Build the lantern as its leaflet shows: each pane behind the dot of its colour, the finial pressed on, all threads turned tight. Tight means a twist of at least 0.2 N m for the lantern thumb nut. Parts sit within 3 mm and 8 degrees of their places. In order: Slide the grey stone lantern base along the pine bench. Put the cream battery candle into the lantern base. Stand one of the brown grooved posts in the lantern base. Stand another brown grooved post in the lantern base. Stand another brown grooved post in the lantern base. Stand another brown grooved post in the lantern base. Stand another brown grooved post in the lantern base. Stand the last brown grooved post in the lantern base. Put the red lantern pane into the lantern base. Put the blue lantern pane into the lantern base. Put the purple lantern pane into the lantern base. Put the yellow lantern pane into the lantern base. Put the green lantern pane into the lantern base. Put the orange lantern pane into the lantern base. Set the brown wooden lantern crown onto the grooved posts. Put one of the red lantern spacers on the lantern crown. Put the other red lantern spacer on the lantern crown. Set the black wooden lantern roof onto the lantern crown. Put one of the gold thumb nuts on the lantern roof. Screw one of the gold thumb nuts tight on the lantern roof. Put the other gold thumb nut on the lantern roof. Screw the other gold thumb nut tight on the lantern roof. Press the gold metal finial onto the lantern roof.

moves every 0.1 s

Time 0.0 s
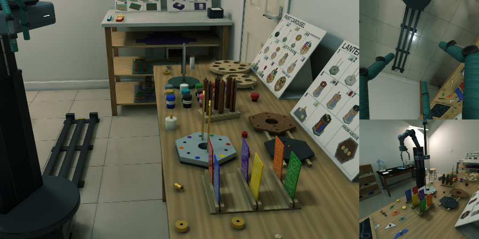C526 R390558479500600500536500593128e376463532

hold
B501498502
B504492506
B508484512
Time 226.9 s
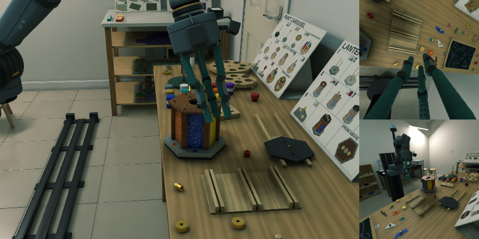C526 R520579420529592475584463460031e440510446

B499466500
B500475500
B500485500
hold
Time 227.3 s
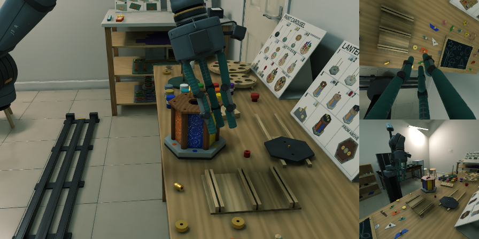C526 R521579410529592475584463460031e440510434

hold
hold
hold
hold
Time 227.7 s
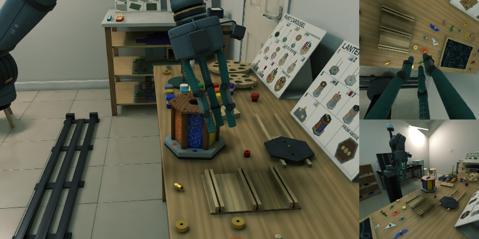C526 R521579411529592475584463460031e440510434

hold
hold
R501501501
R503505507500499500500
R507509516500498500500
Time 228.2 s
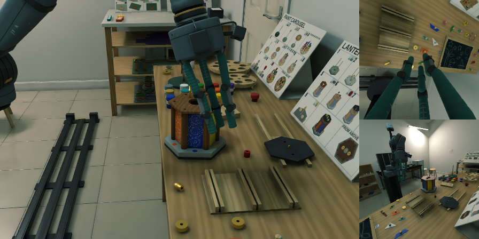C526 R521580412529592475584463460031e441510435

R512515528501494500500
R516520537502489500500
R518524542503484500500
R520524544503481499500
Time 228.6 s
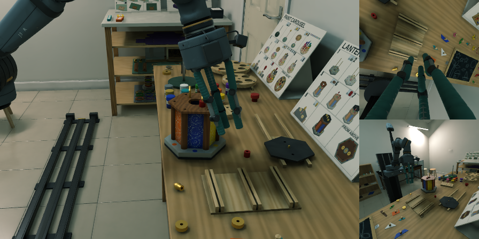C526 R527588427532593482589464473031e445514440

R520525545503479499500
R520525545503477498500
R521525544503476497500
R521526544503475497500
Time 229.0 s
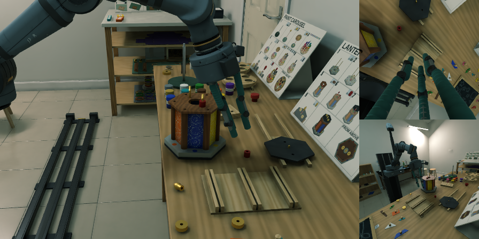C526 R536599447537593497593463502031e451521443

R520527543503475496500
R520528542504476495500
R519527537503479495500
R516527531503482495500
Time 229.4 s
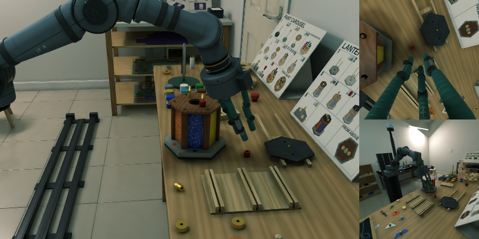C526 R544611465540591514585458532031e457532446

R513524523503486496500
R510521515502491497500
R507516508502496498500
R503512503
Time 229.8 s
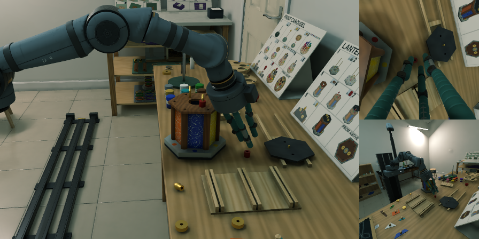C526 R548621472540589522578454543031e462541446

R502506500
hold
hold
hold
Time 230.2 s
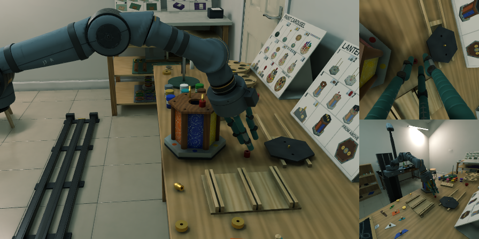C526 R548623472541588523578453542031e462542446

R500505500
R501511501
R502514501500499499500
R502513501
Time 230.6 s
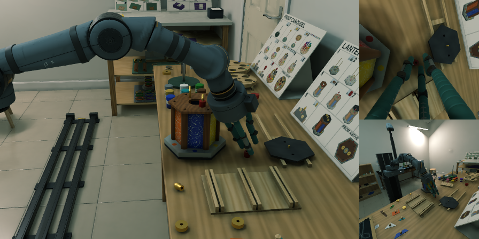C526 R549627473541588523577453543031e462545446

R501511500500500500500
R502507501
R501504501
hold
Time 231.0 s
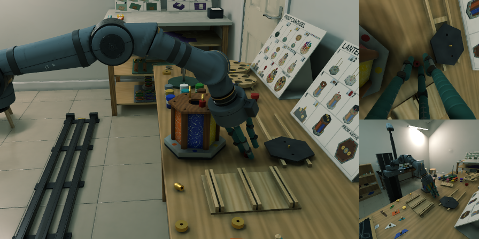C526 R549630473541588523577453543031e463548446

R500500500
hold
R500500500500500500486
hold
R500499499
hold
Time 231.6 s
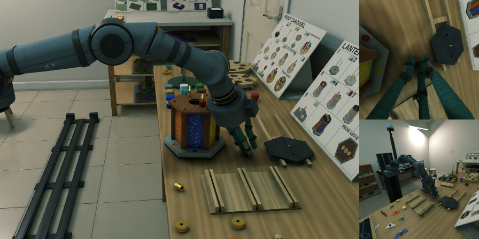C526 R549630473541588523577453543021e463548446

hold
hold
R500498500
R499491501500500500506
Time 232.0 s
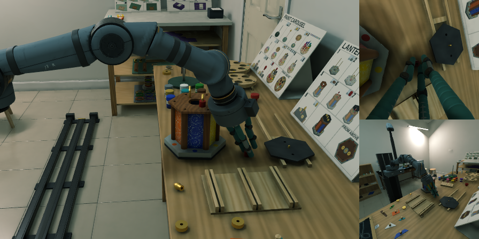C526 R549629473541588523577453543021e463547446

R498480502
R494467504
R490456505500499500500
R486450508500498500500
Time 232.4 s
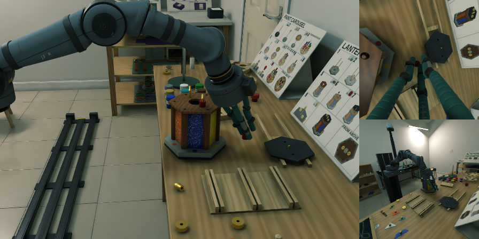C526 R546613474542588524576452543021e460537447

R483449510500498500500
R479451513500496500500
R475453514500495501500
R470456517500493502500
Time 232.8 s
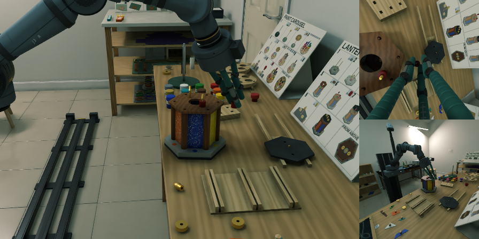C526 R538594479541587526574451547021e451521448

R465461519500491502500
R460469522500490502500
R457477523500489502500
R459488522500489502500
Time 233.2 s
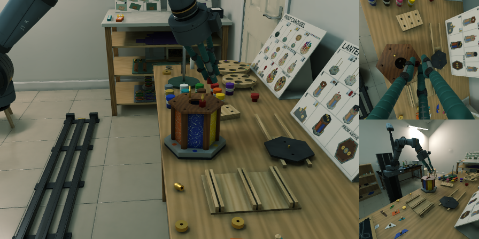C526 R519579489535588532566452558021e439509449

R464497519500489502500
R471505515500491501500
R479509511500494500500
R488511506499496500500
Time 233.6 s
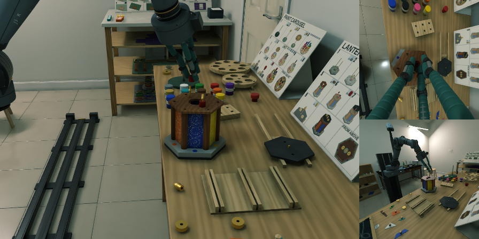C526 R508581495531588536559453565021e431503450

R495510502499498500500
R499507501
hold
R500500500
hold
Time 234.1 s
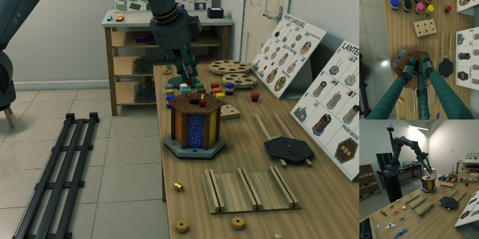C526 R507584495531588535559453566021e431503450

hold
hold
R500501500500500499500
R500503500499500498500
R500504501
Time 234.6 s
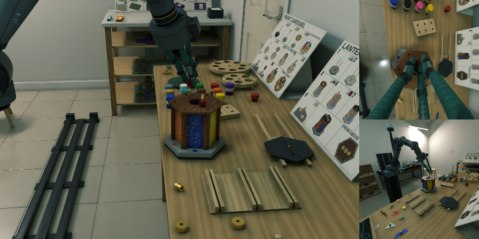C526 R508584495532588535558453567021e430503451

R500504501
R500505500
R500505500
R500505500
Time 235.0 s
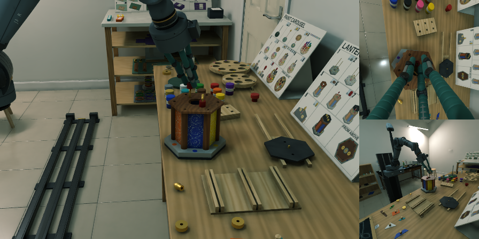C526 R508587495532588535558453567021e431503451

R500505500
R500505500
R500505500
R500505500
